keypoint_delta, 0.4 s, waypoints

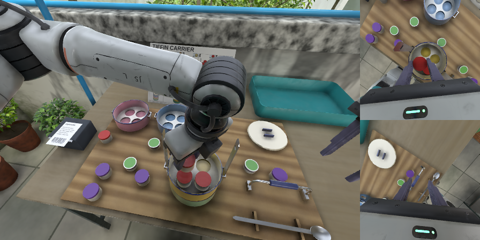R 373 324 171, 0 100 1, 23 1 -97, 55. L 17 365 205, -13 98 16, 81 1 59, 46. Base. Camera 548, 0 72 69, 100 0 0

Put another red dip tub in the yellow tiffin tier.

R500500500 L502509544499499498505501505 B500500500
